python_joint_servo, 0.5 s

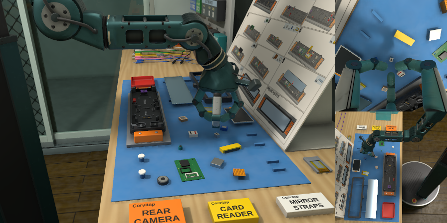R joints -30 9 79 11 -49 163, 437 224 39, 0 0 -100, -73 -68 0, 19, tips 0 -18 136, 16 9 136, -16 9 136. Torso joints 811. Base. Camera 594 -423 370, -37 83 -41, 92 40 -2
arm.servo_j([-0.525, 0.166, 1.374, 0.187, -0.861, 2.844])
arm.gripper.move(0.019)
arm.move_thumb(0.000, -0.018, 0.136)
arm.move_index(0.016, 0.009, 0.136)
arm.move_middle(-0.016, 0.009, 0.136)
torso.move(0.811)
base.move(0.000, 0.000, 0.000)

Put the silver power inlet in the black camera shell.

arm.servo_j([-0.449, 0.209, 1.315, 0.498, -1.007, 2.300])
arm.gripper.move(0.017)
arm.move_thumb(0.000, -0.017, 0.137)
arm.move_index(0.015, 0.009, 0.137)
arm.move_middle(-0.015, 0.009, 0.136)
